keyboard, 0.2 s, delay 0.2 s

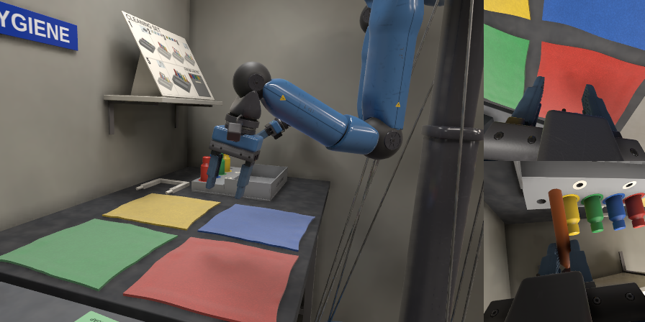R 58 140 1372, -81 58 -2, 2 0 -100, 18. L -27 169 665, -20 98 6, 93 21 -29, 56. Base. Camera 312, 1 17 99, 100 -4 0

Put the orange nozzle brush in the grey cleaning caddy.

R> a31 f9 w15 e1 j2 x18
